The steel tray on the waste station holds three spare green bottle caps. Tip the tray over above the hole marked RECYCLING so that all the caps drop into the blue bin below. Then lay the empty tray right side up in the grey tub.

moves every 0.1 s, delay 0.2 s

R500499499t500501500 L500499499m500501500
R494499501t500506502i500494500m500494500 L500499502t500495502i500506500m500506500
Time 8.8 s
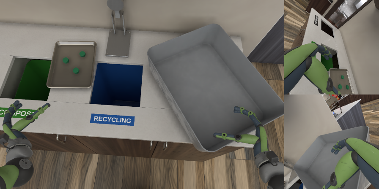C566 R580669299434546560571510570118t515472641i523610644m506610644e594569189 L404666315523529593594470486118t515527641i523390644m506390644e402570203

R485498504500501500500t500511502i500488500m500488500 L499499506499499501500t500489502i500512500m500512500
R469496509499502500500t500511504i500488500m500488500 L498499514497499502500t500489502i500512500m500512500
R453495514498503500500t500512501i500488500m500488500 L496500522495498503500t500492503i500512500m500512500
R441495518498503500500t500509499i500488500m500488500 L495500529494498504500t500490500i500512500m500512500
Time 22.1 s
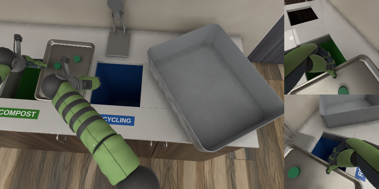C566 R446683350467580550594533508002t514533647i521551644m505549644e502625246 L399683369548581533587461471001t514463646i524446643m505448644e393604248

R564483511505504488500 L566500520508504487500
R565483511505505487500 L567500520508504487500
R565484511503505488500 L568500519506504487500
R565484511501505488500 L568500518504504488500
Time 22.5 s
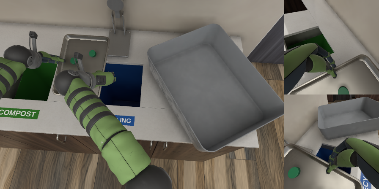C566 R464679354478581555597522505002t514533647i521551644m505549644e508616245 L418683375558573536581454464001t514463646i524446643m505448644e396607252

R566484511499505489500 L569500518502504489500t505470494
R567485511498505490500 L570501517501504489500
R566485511497505490500 L570501517500504489500
R565485510498505490500e518496506 L568501516500504489500e529526524
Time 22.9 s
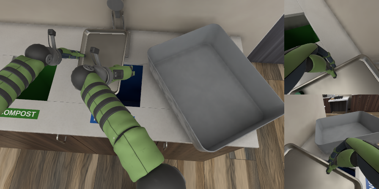C566 R484674359492581557600509500002t514533647i521551644m505549644e514611246 L440683382569563536572445458001t514463646i524446643m505448644e401612257

R557482507500504488500 L562499514502503487500
R546479504503504485500 L554498512505503485500
R526477497507503482500 L535497507509502482500
R507477492511502480500 L517497502512501480500
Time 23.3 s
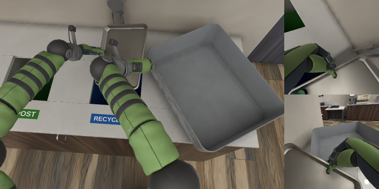C566 R504670363504583556600499495002t514533647i521551644m505549644e520608248 L461683387577554533563437455001t515463646i524446643m505448644e409619264

R492478488513501479500 L504497499514500479500
R485479486514500479500 L498497497514500479500e458532494
R482481484514500479500 L496497497515500479500
R480483484515501479500 L495497497515501478500
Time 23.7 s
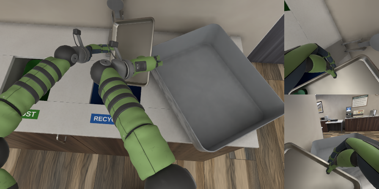C566 R510663362521575563598479492002t514533647i521551644m505549644e516607245 L471681389587535536549431447001t515463646i524446643m505448644e405624265

R479485482515501479500 L495498497515501478500
R477487482514502479500 L495498497514501478500
R476490481514502479500 L494499497514502478500
R475494481514503479500 L494501497514502478500
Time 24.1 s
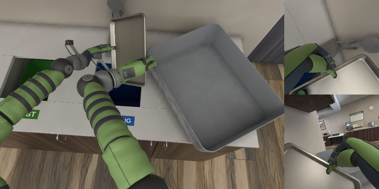C566 R505657358537557573590460486002t514533647i521551644m505549644e505610240 L471679388592509538533431436001t515463646i524446643m505448644e392637263

R473498480514503479500 L492502496515502477500
R472500479514502479500e465540492 L490502496515502478500
R472501479513502481500t502529495i498484492m501486493 L489502495514501479500
R475501480512501483500 L490501495513501482500t506471494i496515493m500516491
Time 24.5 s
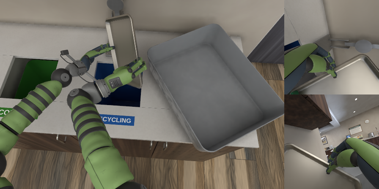C566 R498654353550536579579443476002t514533647i521551644m505549644e495618237 L470678387592482535516435425001t515463646i524446643m505447644e384663261

R480501484510501487500 L491502495510500485500
R487501488508501490500 L493502496507500489500
L496501497504500493500
R498499495
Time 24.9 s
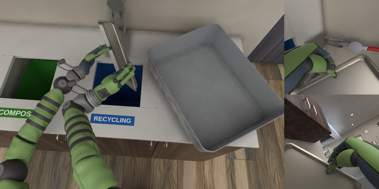C566 R489653347556515582566433467002t514533647i522551643m507549645e486629234 L466678386587460529502445417001t515463646i523446643m506448644e388692257

hold
hold
hold
hold
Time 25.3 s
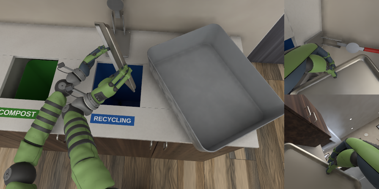C566 R487654346557508582562431464002t514533647i522551643m507549645e484632234 L465678385584454528499448415001t515463646i522446643m506448644e390699256

hold
R507493498498500502500 L504495498498501502500
R514488498495501505500 L508491496496501505500
R525480498491501510500 L516484492492502510500
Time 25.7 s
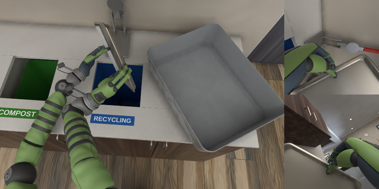C566 R487654346557508582562431463002t514533647i522551643m507549645e484633234 L465678385584454528499448415001t515463646i522446643m506448644e391699256

R535475498488502514500 L523479489488502514500e473416511
R544471497486502518500 L529476486486502518500e478396512
R550471497484502519500 L532476484484502519500
R555474497484502520500 L535476483484502520500e506385510
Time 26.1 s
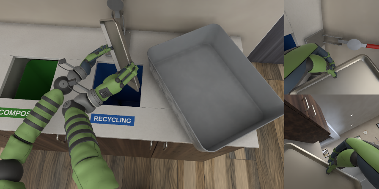C566 R496648346556524579570435470002t514533647i522551643m507549645e490618232 L472673383590467530505439421001t515463646i522446643m506447644e382677258

R558477497483502521500 L537477483483502521500e522389508
R561481496484501521500 L540478483484502521500e535399506
R565484496484501521500 L542480483484501522500e544411504
R568489495484501521500 L545481482484501522500i498514494m499517490
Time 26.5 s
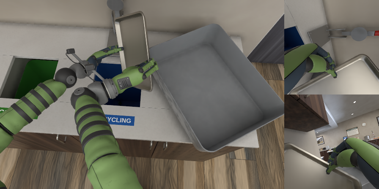C566 R511643345551546573581446478002t514533647i522551643m507549645e501602231 L482669378594490531515430431001t515463646i522446643m506447644e384650261

R571493495484500521500 L548483482484500522500
R574497495484500521500e565466494 L551485481485499521500
R577499494485499520500e566470493 L555487481485498520500
R579502494486498519500e566475492 L558489480486497519500
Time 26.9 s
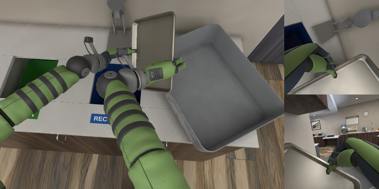C566 R531641344538568562591462485002t514533647i522551643m507549645e520587229 L497665373594517530532424444001t515463646i523446643m506448644e398623262

R580504493487497519500e566479491 L559489479487496519500
R580507493488495518500 L560491478488496518500
R580508492490495518500 L561491478490495518500
R580511492491494518500 L562493477490495518500
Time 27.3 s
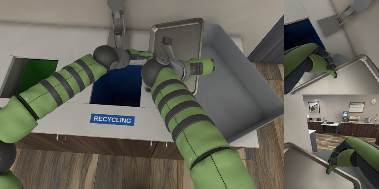C566 R554643343521584551598480492002t514533647i522551643m507549645e541578227 L514663367587541528550425457001t516463646i523446643m506448644e418611263

R579514491491494518500 L562494476491494518500
R577519490492494518500 L561498475492494518500
R574526488493494517500 L559503475493494517500
R567536487494494516500t503530495i498485493e544506498 L554514475494494516500
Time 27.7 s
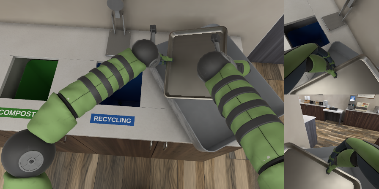C566 R578648340501591542600500499002t514533647i522551643m507549645e561575223 L533663361575560527566432468001t516463646i523446643m506448644e441609264

R560545486495495515500 L548524476495495515500
R552553486496496513500 L542534477496496513500
R546559487496497512500 L537541479496497512500
R538565488497497511500 L531547482497497511500
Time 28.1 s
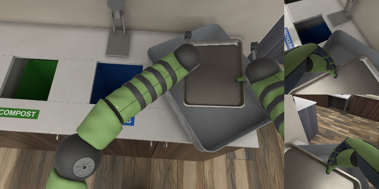C566 R597660336482592535598517504002t515533647i522551644m507549645e576576222 L550668353561574527579443476001t516463646i523446643m506448644e466614263

R531568490498497510500 L525552485497497510500
R521569492498498509500e521525522 L516554490498498509500t504470494i498513495
R512569495499499509500e516527525 L508555494499499508500
R506563497499500507500e515527525 L502552497499499507500
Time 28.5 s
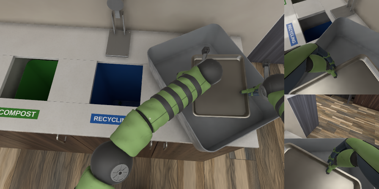C566 R608680333470590531595529507002t515533647i522551644m507549645e586581225 L560684348551582525586453481001t516463646i523446643m506448644e484625261

R503558498499500506500e518528522 L500547498500500506500
R502548498e517525518 L499540499500500504500
R501539498500500503500e513522516 L498533499500500503500
R500529499 L497525499
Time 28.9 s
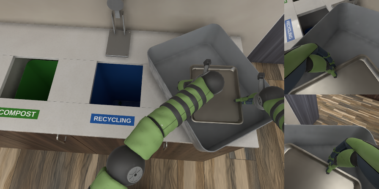C566 R610700332463588529593537507002t515533647i522551644m507549645e591589232 L562700347544586525590459482001t516462647i523446644m506448644e492637260

R500520499 L497518499
R500512499 L497510499
hold
hold
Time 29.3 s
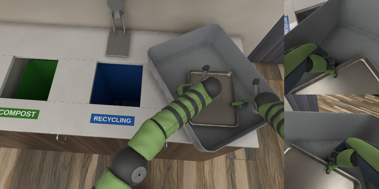C566 R610709332461587529592538507002t515533647i522551644m507549645e593594236 L562709347542587525590461482001t516462647i523445644m506448644e494642260

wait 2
R501498498t502524497i498488495m499488494 L497498499t503476495i498511495m499514492
R501497498t501509499i499495498m499495498 L497497499499500500500t501491499i499504499m499505498
R501495498t500499500i500501500m500501500 L496495498t500500501i500499500m500499500
R502494498t500499500 L496493498t500501501i500499500
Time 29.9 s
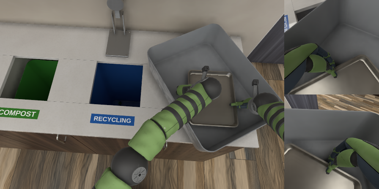C566 R610710332461587529592538507002t515533647i522551644m507549645e593594236 L562710347542587525591461482001t516463646i523446644m506448644e494643260

R503491498t500499500i500502499m500502499 L494490498t500501500i500498499m500498499
R503487498t500499500i500501499m500502499 L493486499t500501500i500499499m500497500
R503480499t500496500i500504499m500506500 L494479499t500505500i500496499m500495500
R501472499t500489500i500510500m500511499 L496471498t500514500i500491499m500490500
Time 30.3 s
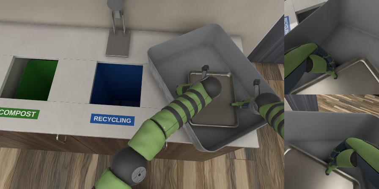C566 R611709332461587529592539507008t515530647i523554644m507550645e594594235 L561708347542588524591462483007t515466647i523442645m506447644e493642260

R500462499i500508500m500511499 L497461498501500499500t500514500
R499452498501500500500m499507500 L498453497i500497500m500495500
R498442496502500499500e497479477 L496442496501500499500i500502500m500499500
R497436493503500499500e495475472 L495436494502500499500m500501500
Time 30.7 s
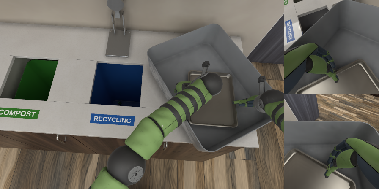C566 R612701332461587529592539507026t515521647i523562644m507562644e595591232 L560701347542587524591461483027t515478647i523434643m506437644e492638260

R495433489505500498500e493473467 L492432490502500498500t500501499i500502500
R494432484506500498500e494471461 L489433486503500497500
R490436475508500497500 L484436478504500497500e465441492
R488440467509500497500 L478441471505500497500
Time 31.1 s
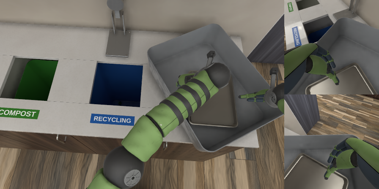C566 R612682331462587532592537508030t515519647i523563643m506564644e594583223 L559682346543586526590461482030t515481647i523436643m506437644e490628258

R484452459510500497500 L473452464505500497500
R484463455510500497500 L470464460504500497500
R485477460508500498500 L473478464503500497500
R488487468506499498500 L478488471502500498500
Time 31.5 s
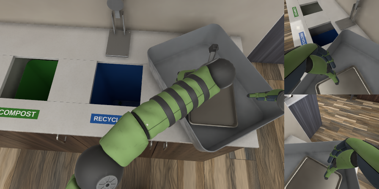C566 R609663322465585540594533511030t515519647i523563643m506564644e592573206 L554663339546584530589458480029t515481647i523437643m506437644e477608255

R492494480 L487494482
hold
R498499495500500500500 L496499496
L498499498
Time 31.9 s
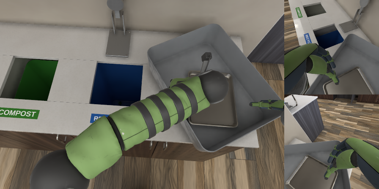C566 R605658312467582547594530514030t515519647i523563643m506564644e592568192 L547658329548581533588457479029t515481647i523437643m506437644e464596251

hold
hold
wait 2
R498499500 L498499499
R496499500 L497499499
